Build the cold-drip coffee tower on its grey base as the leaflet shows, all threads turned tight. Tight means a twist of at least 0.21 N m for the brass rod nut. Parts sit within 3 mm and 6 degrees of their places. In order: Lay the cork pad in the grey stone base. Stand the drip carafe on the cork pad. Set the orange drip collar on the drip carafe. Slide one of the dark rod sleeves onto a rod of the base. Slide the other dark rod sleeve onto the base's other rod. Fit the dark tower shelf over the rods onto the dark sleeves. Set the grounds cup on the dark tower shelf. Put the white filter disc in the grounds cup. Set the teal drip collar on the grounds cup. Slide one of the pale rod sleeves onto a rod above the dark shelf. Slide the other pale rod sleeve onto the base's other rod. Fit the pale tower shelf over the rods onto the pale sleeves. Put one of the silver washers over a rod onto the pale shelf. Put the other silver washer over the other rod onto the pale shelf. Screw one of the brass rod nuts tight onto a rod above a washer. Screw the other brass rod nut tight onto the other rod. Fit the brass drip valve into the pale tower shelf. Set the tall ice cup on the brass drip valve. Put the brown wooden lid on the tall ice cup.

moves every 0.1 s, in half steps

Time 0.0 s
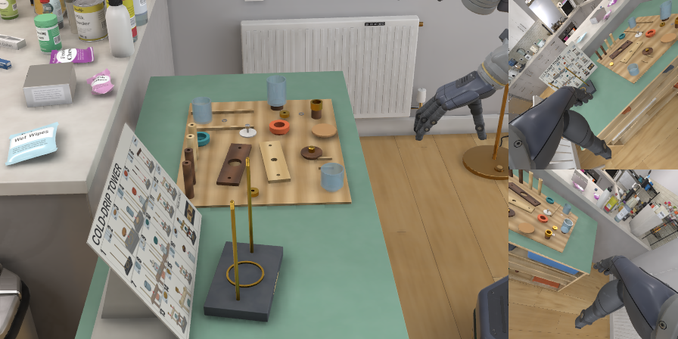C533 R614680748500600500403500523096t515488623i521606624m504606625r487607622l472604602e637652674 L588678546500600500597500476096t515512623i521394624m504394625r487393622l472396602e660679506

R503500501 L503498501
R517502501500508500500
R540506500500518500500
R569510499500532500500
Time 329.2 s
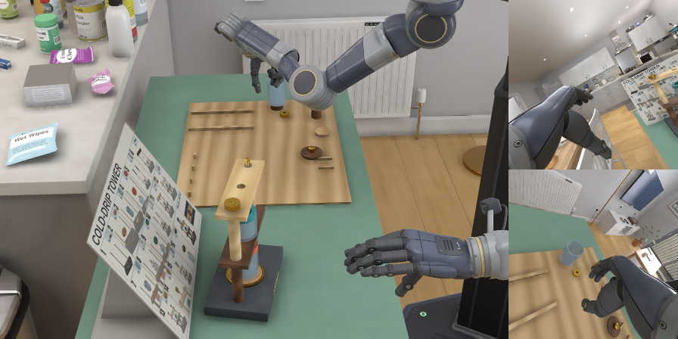C533 R501721693500600499579501561043t515518625i523576625m506576625r490540566l479539560e526685613 L537685451429569512570571509096t515512623i521394624m504394625r487393622l472396602e651680492

R562540573500528500500
R552552559502522499500
R538558543502514499500
R527564527500508500500
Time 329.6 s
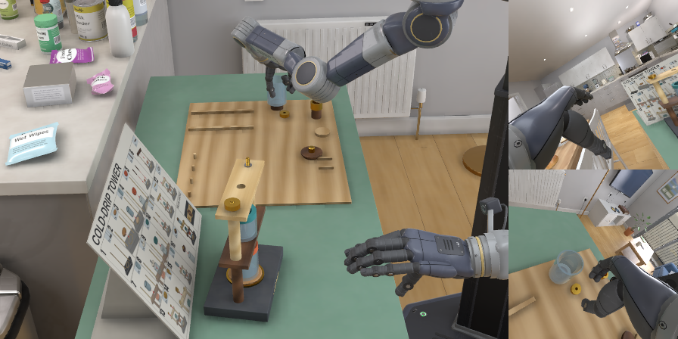C533 R511733705500600499587500549043t515518625i523576625m506576625r490540566l479539560e529685624 L537685451429569512570571508096t515512623i521394624m504394625r487393622l472396602e651680492

R518566517
R512560511
R506548505
R503526501
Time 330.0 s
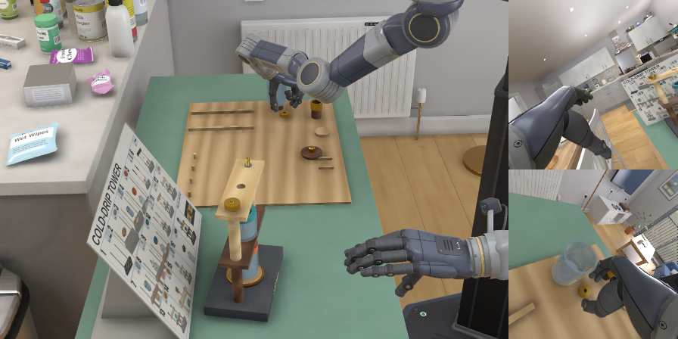C533 R513746706500600499587500549043t515518625i523576625m506576625r490540566l479539560e532687628 L537685451429569512570571508096t515512623i521394624m504394625r487393622l472396602e651680492

hold
R503498501
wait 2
R502510499
R502520499
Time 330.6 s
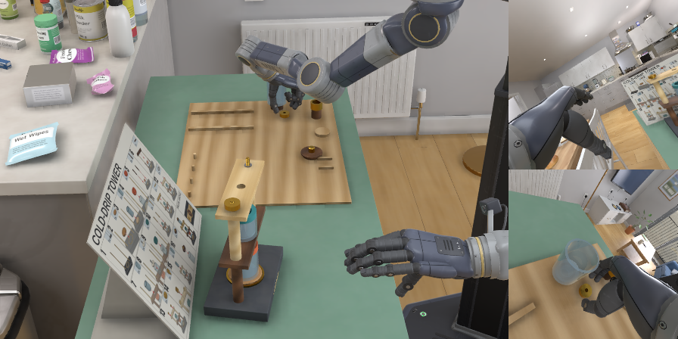C533 R513747707500600499587500549043t515518625i523576625m506576625r490540566l479539560e532688628 L537685451429569512570571509096t515512623i521394624m504394625r487393622l472396602e651680492

R503522501
R503518501
hold
hold
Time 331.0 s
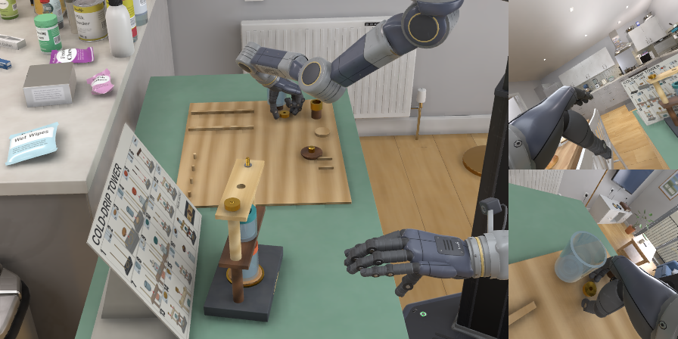C533 R513751707500600499587500549043t515518625i523576625m506576625r490540566l479539560e533688629 L537685451429569512570571508096t515512623i521394624m504394625r487393622l472396602e651680492

hold
hold
hold
R501500502502500499500t500505500i500495500m500496500
R499500503
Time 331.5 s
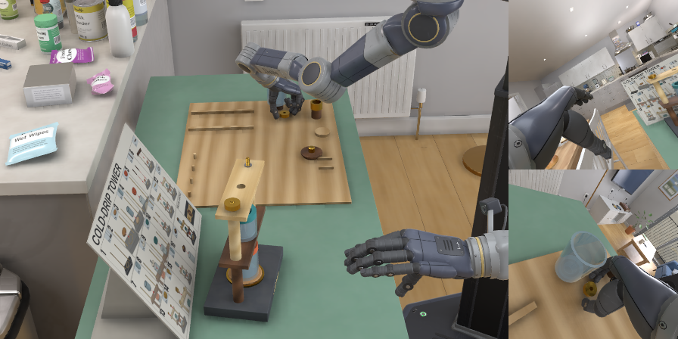C533 R512751707500600500587500549038t515520625i523573625m506574625r490540566l479539560e533688629 L537685451429569512570571509096t515512623i521394624m504394625r487393622l472396602e651680492

Rt500505500i500495500m500495500
Rt500504500i500495500m500496500
Rt499504500m500496500
Rt499504500i500495500m500496500
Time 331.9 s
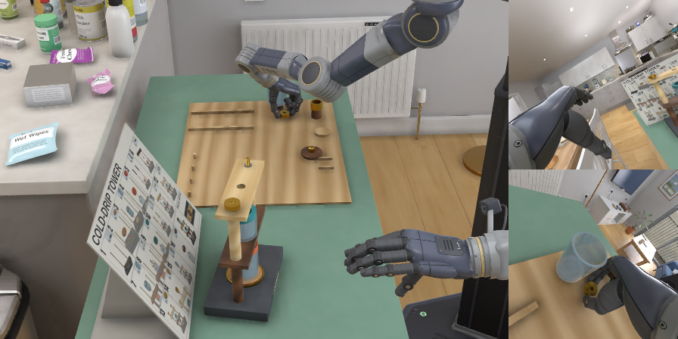C533 R512751707500600500587500549028t515525625i523567625m506568625r490540566l479539560e533688630 L537685451429569512570571508096t515512623i521394624m504394625r487393622l472396602e651680492

Rt500505500i500495500m500496500
Rt500502500i500495500m500495500
Rt500504499i500499500m500499500
Rt501512497i500496499m500496499r500501498l500500498
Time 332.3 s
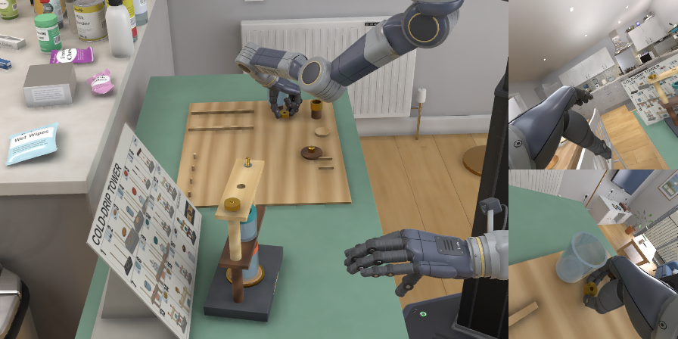C533 R512751707500600500587500549024t515526625i524565626m506566626r490540566l479539560e533688630 L537685451429569512570571509096t515512623i521394624m504394625r487393622l472396602e651680492

Rt502520494i499493497m500493497r500500497
R502498499t502521494i499491497m499491496r500500497l501500497
R503496501t502521494i498489497m499489496r500500497
R503490501r500500497l501501497
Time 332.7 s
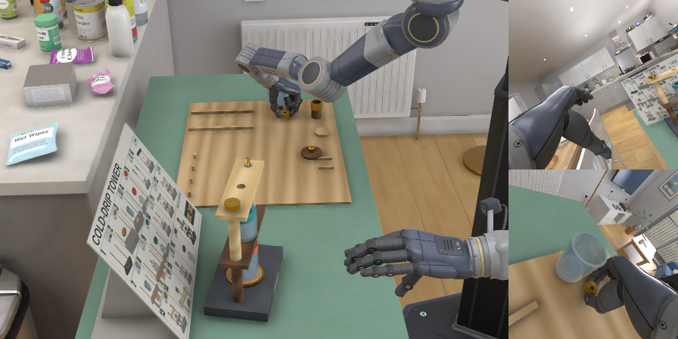C533 R512750707500600500587500549022t515529624i524565625m506566625r490540562l479539556e533688630 L537685451429569512570571509096t515512623i521394624m504394625r487393622l472396602e651680492

R503474501m500490496r500500497
R502458499r500500497l500500498e488494487
R502450499r500500497l500500498e485490486
R502454499
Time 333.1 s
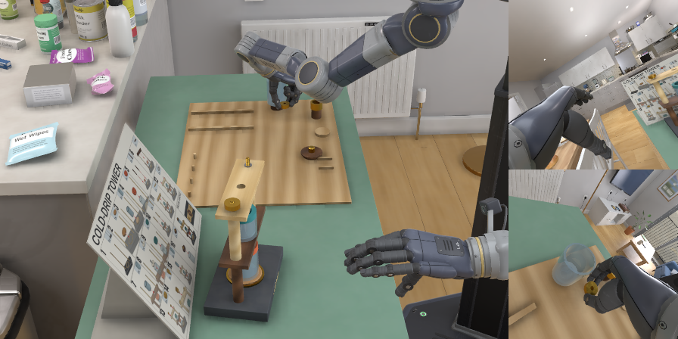C533 R512742707500600500587500549022t515528624i523564626m506566625r491540559l479540553e531687627 L537685451429569512570571509096t515512623i521394624m504394625r487393622l472396602e651680492

R503470501r500501498l500501498
hold
hold
Rt501520494r499501499l500501499
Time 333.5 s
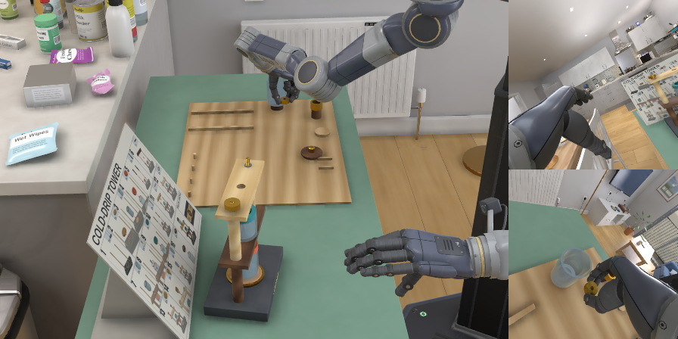C533 R512740707500600500587500549022t515528624i523564626m506566625r491541557l479541552e530686627 L537685451429569512570571508096t515512623i521394624m504394625r487393622l472396602e651680492

R501498497500498500500t501519494i499490497m500491497
R499492484498484501500t501516495i499491497m500492497r499501499
R498484465498468501500t501515496i499492498m500493498r500502499
R495476445500452500500t501513497i499493498
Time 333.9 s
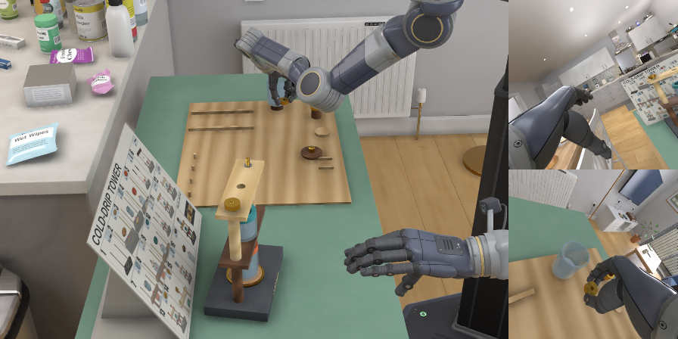C533 R511737702500600499578500563022t515528624i524564626m506566625r490543556l478541551e531690620 L537685451429569512570571508096t515512623i521394624m504394625r487393622l472396602e651680492

R493470429500440500500i499494498m500494498
R491468425500434500500t501512497
R491468425500432500500
R491468425500432500500
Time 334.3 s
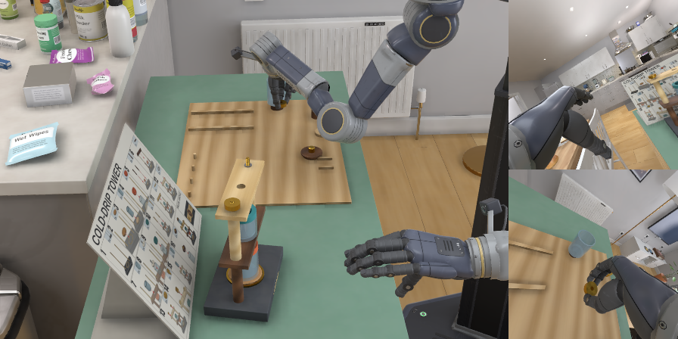C533 R509731685501600500538500593022t515528625i524564625m506566625r490543556l478541551e542702602 L537685451429569512570571509096t515512623i521394624m504394625r487393622l472396602e651680492

R492468427500432500500t501512497m500495498
R491468425498432501500t501511497i499495499
R491468425498432501500
R491468425498432501500
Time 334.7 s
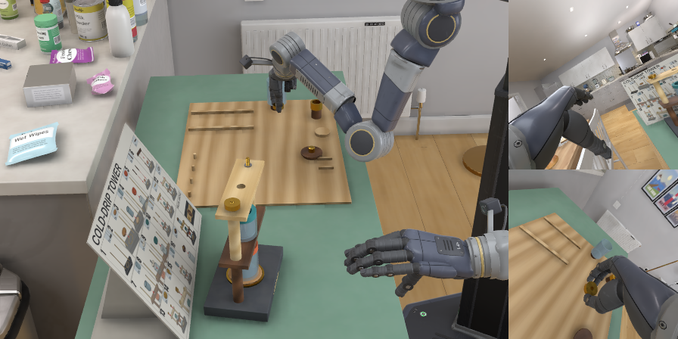C533 R506724668500600501486500599023t515528624i524565626m506566625r490543556l478541551e557710595 L537685451429569512570571508096t515512623i521394624m504394625r487393622l472396602e651680492

R491468425498432501500
R491468425498432501500
R489468426498432501500
R489468426497432499500
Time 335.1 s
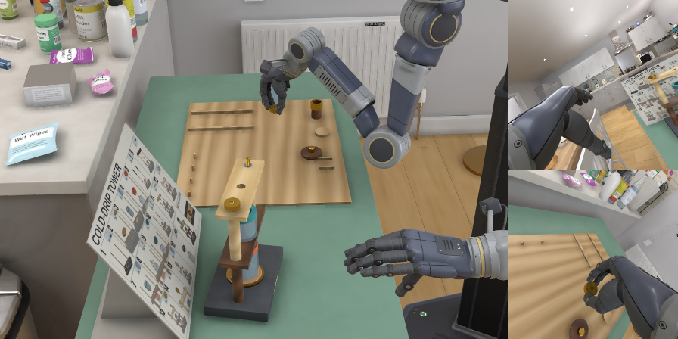C533 R504717651500600501438500579023t515528624i524565626m506566625r490543556l478541551e567714595 L537685451429569512570571508096t515512623i521394624m504394625r487393622l472396602e651680492

R491468425497432499500
R491468425498432501500
R491470425498432501500
R489470426497434499500
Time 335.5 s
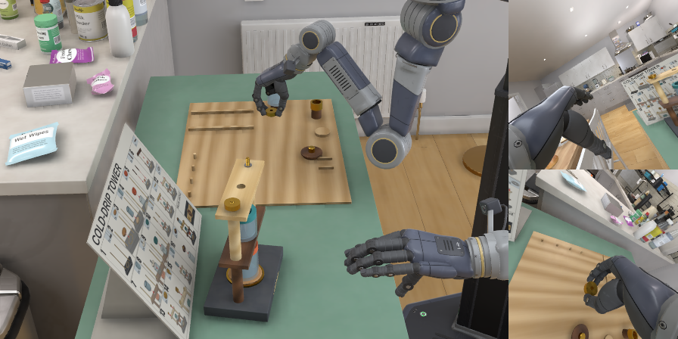C533 R501710634500600501407500537023t515528624i524565626m506566625r490543556l478541551e569715595 L538685451429569512570571509096t515512623i521394624m504394625r487393622l472396602e651680492

R489468426497434499500
R489468426496432501500
R491468430496434501500
R494474445497448499500
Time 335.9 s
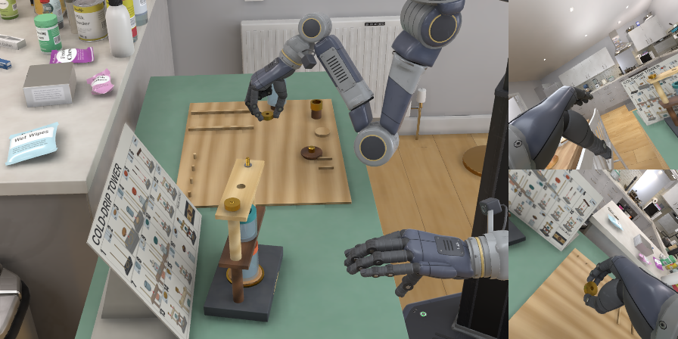C533 R499704618500600500401500489023t515528624i524565626m506566625r490543556l478541551e561712594 L537685451429569512570571509096t515512623i521394624m504394625r487393622l472396602e651680492

R494482462499464498500
R496484468498470501500
R495482470498472501500e485496519
R495482470498472501500e496506560
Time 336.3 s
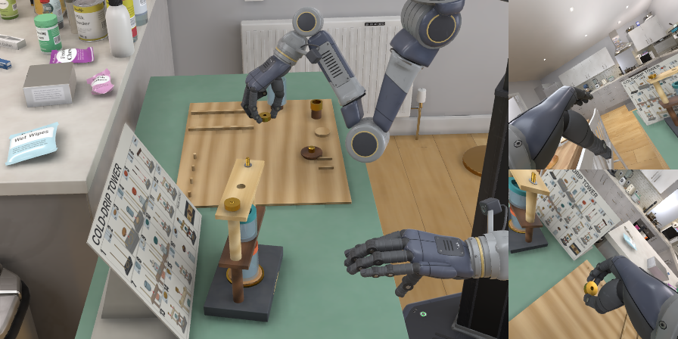C533 R497700610500600500406500466023t515528624i524565626m506566625r490543556l478541551e556710595 L537685451429569512570571509096t515512623i521394624m504394625r487393622l472396602e651680492

R497486471498472501500e504508580
R499490471497472499500e504504572
R499488469497474499500e496496556
R499486469500474500500e490492543
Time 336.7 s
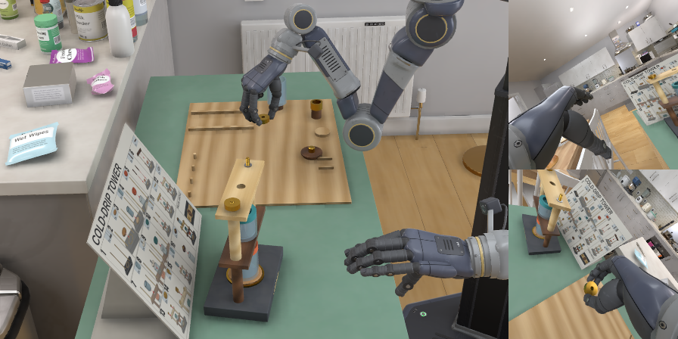C533 R496698603501600500415500447023t515528624i524565626m506566625r490543556l478541551e556710611 L537685451429569512570571508096t515512623i521394624m504394625r487393622l472396602e651680492

R496482461501466502500e481486541
R493474444498448501500e466476544
R493470431498436501500e451466538
R491468425498432501500e443460526
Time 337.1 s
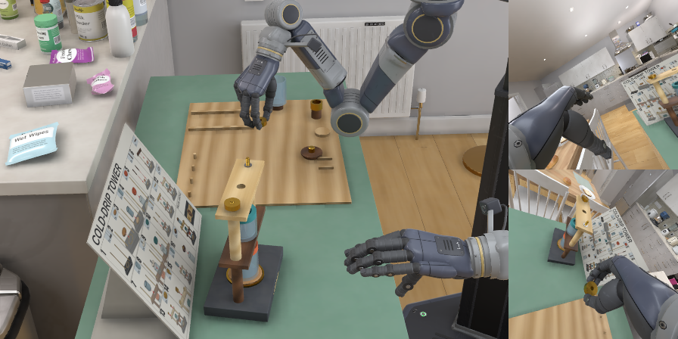C533 R494693590500600500444501417023t515528624i524565626m506566625r490543556l478541551e549705620 L537685451429569512570571508096t515512623i521394624m504394625r487393622l472396602e651680492

R491466423498432501500e439452521
R491466423498432501500e438442523
R491466423498432501500e438434523
R491466423498432501500e436424518
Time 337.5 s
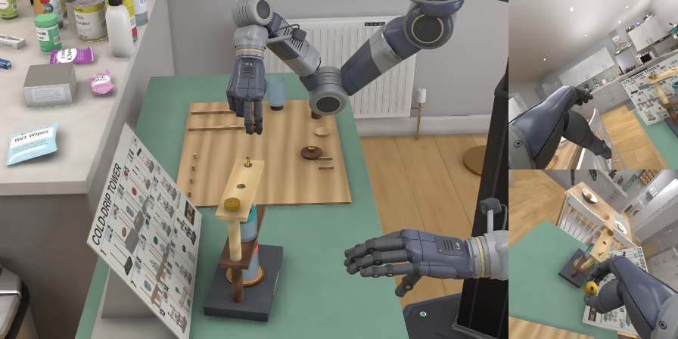C533 R492686573501600501492501400023t515528624i524565626m506566625r490543556l478541551e535693625 L537685451429569512570571508096t515512623i521394624m504394625r487393622l472396602e651680492

R491464423498432501500e435414506
R491464423496432501500e435406493
R492466421496432501500e438400475
R492466421498430501500t501510498i499493498e442394455
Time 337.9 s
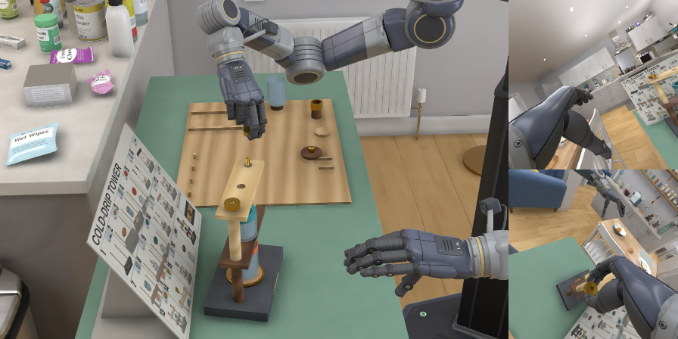C533 R489679557501600500543500410023t515528624i524565626m506566625r490543556l478541551e521672624 L537685451429569512570571509096t515512623i521394624m504394625r487393622l472396602e652680492

R493474429498436501500e454400445
R494490445498448501500e470424444
R497508463499464503500e485462452
R500526481499482503500e497494476
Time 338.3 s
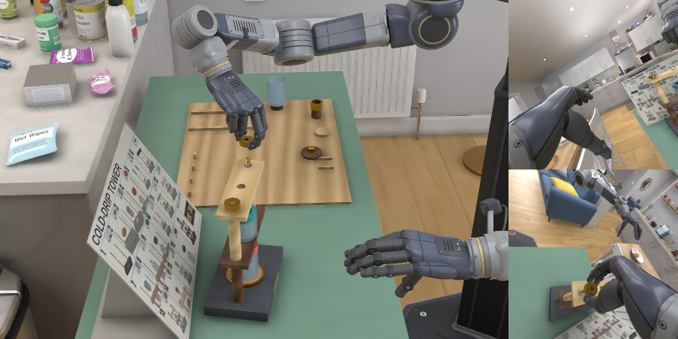C533 R487679545500600500572500430023t515527625i524564625m506566625r490543556l478541551e514656613 L537685451429569512570571509096t515512623i521394624m504394625r487393622l472396602e652680492

R502528493
R502514499
hold
hold
hold
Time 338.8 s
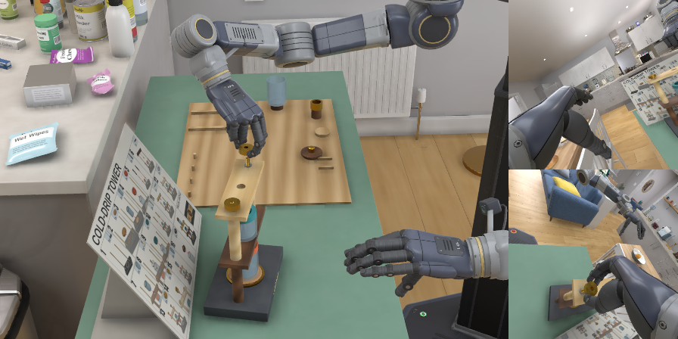C533 R487682545500600500572500431023t515527625i524564625m506566625r490543556l478541551e514657612 L537685451429569512570571509096t515512623i521394624m504394625r487393622l472396602e652680492

R504498501
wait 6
R504498501
hold
hold
R506502500
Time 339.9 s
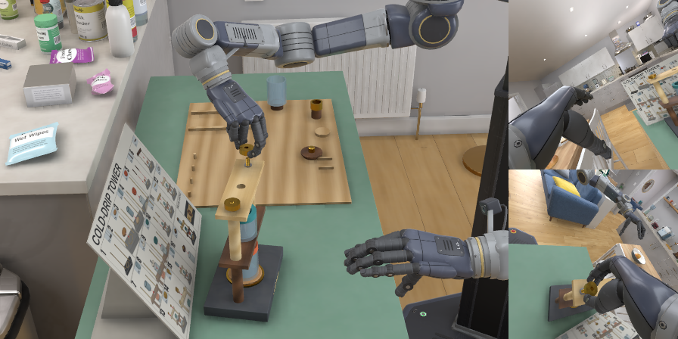C533 R487682545500600500572500431023t515527625i524564625m506566625r490543556l478541551e514658612 L537685451429569512570571508096t515512623i521394624m504394625r487393622l472396602e652680492

R506506500
R506506500
R504506501
R504506501
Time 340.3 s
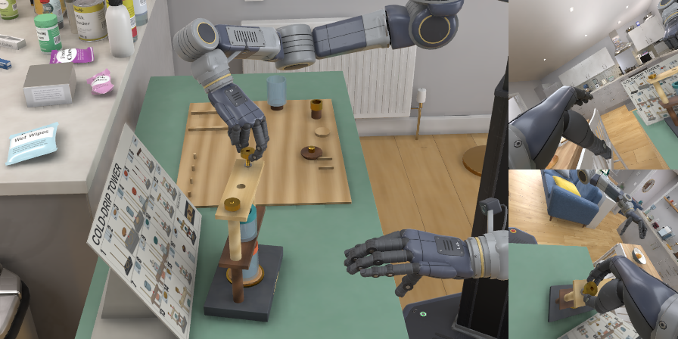C533 R488684545500600500572500431023t515527625i524564625m506566625r490543556l478541551e515659613 L537685451429569512570571508096t515512623i521394624m504394625r487393622l472396602e652680492

R505506503
R503506503
R503506501
R503506501
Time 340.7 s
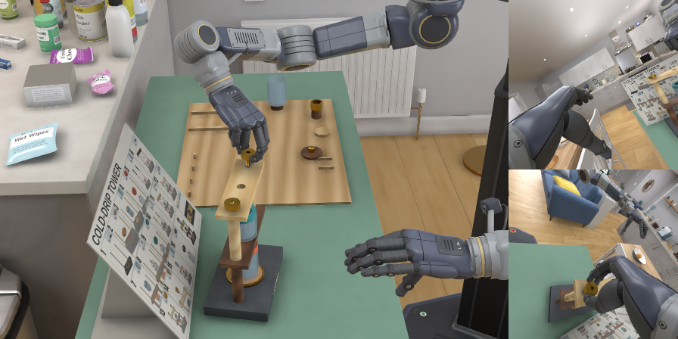C533 R488685545500600500572500431022t515527625i524564625m506566625r490543556l478541551e515660613 L538685451429569512570571508096t515512623i521394624m504394625r487393622l472396602e652680492

R503506501
hold
hold
hold
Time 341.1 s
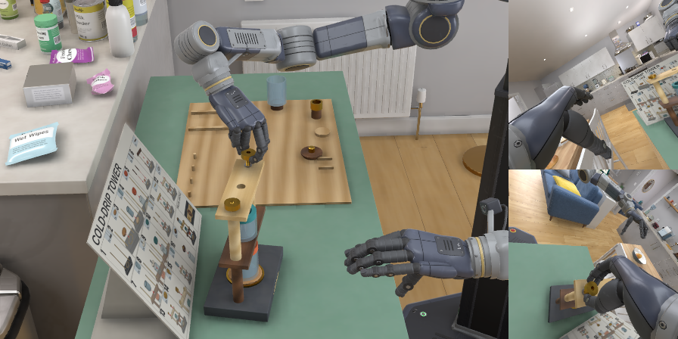C533 R488685545500600500572500431022t515527625i524564625m506566625r490543556l478541551e515660613 L538685451429569512570571509096t515512623i521394624m504394625r487393622l472396602e652680492

R503498501
R503490501
R503486501
R503484501
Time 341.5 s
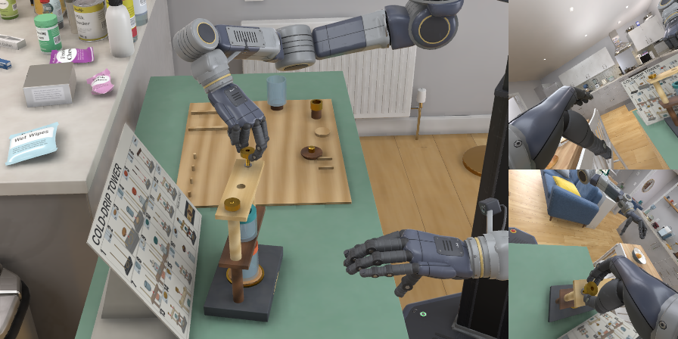C533 R488684545500600500572500431023t515527625i524564625m506566625r490543556l478541551e515659613 L537685451429569512570571508096t515512623i521394624m504394625r487393622l472396602e652680492

R504488501
hold
hold
hold
Rt502512497i499495498
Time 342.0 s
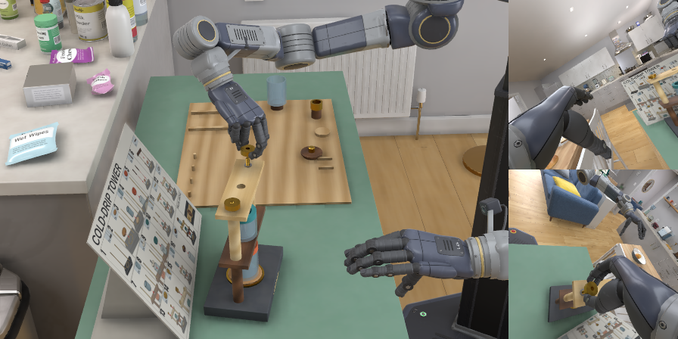C533 R488683545500600500572500431023t515527625i524564625m506566625r490543556l478541551e515659612 L537685451429569512570571508096t515512623i521394624m504394625r487393622l472396602e652680492

hold
hold
R503502501499500496500
R501508502496500495500
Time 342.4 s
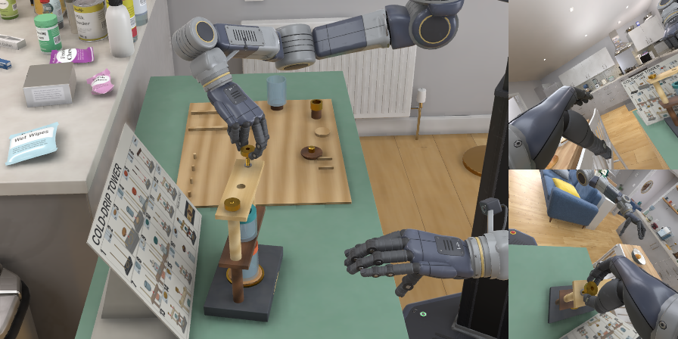C533 R488684545502600499572498431023t516527625i524564625m506566625r490543556l478541551e515659612 L537685451429569512570571508096t515512623i521394624m504394625r487393622l472396602e652680492

R503510501
R503508501
R503508501
R504508501
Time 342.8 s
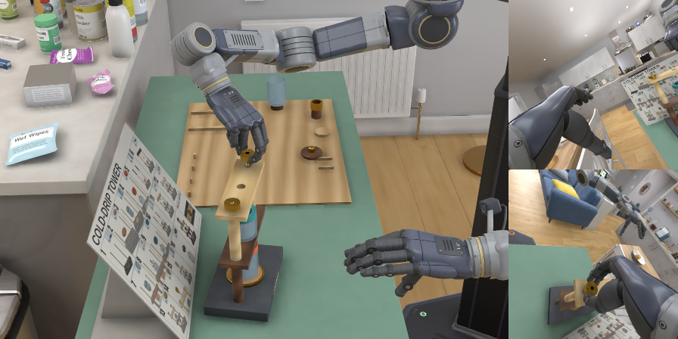C533 R488686545503600498572497431023t516527625i524564625m506566625r490543556l478541551e515660612 L537685451429569512570571508096t515512623i521394624m504394625r487393622l472396602e652680492

hold
hold
hold
hold
hold
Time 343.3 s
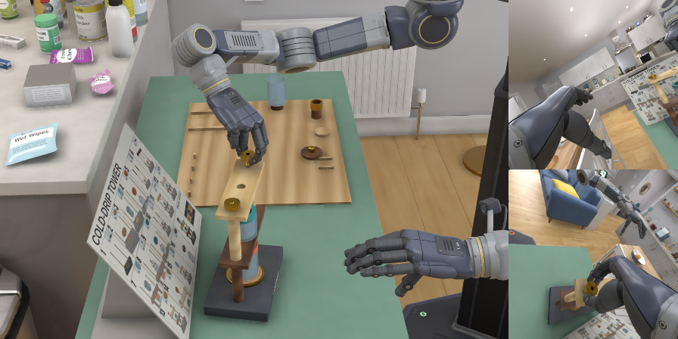C533 R488686545502600498572497431023t516527625i524564625m506565625r490543556l478541551e515661612 L537685451429569512570571508096t515512623i521394624m504394625r487393622l472396602e652680492

R504504501t501517495i498492498m500493497
R504510501t501521494i498490498m500491497
Rt501521493
Ri499490497
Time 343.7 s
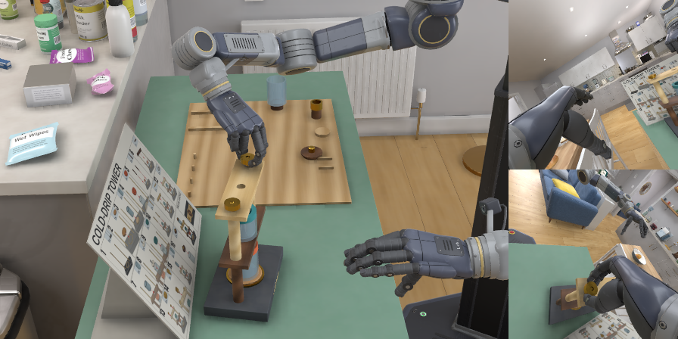C533 R488688545502600498572497431022t515528625i523564625m506565625r490543556l478541551e515662613 L537685451429569512570571508096t515512623i521394624m504394625r487393622l472396602e652680492

hold
hold
R504498501500528500500
R504498501500560500500e515528550
R504498501500586500500
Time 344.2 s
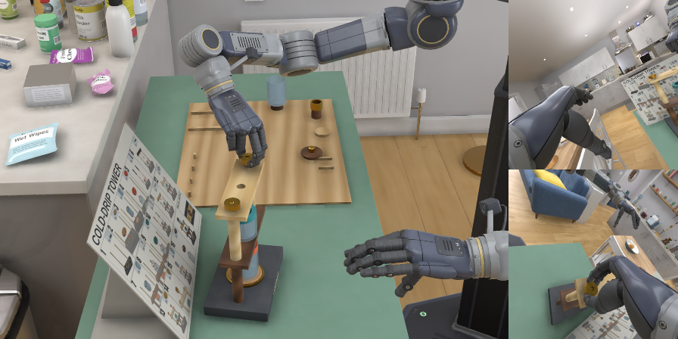C533 R488688545502600498555497417022t515527624i524563625m506565625r490543556l478541551e517665618 L537685451429569512570571508096t515512623i521394624m504394625r487393622l472396602e652680492

R504498501500602500500
R504498501500608500500e534536561
R504498499500608500500
R504498499500604500500
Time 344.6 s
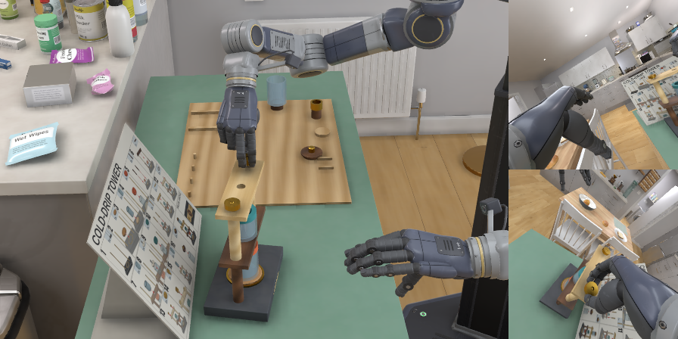C533 R488688545500600498479498402022t514528624i524563625m506565625r490543556l478541551e524673632 L538685451429569512570571509096t515512623i521394624m504394625r487393622l472396602e652680492

R504498499500602500500
R504498499500604500500
R504498499500606500500e478486463
R502498499502608499500t505521494m500490496
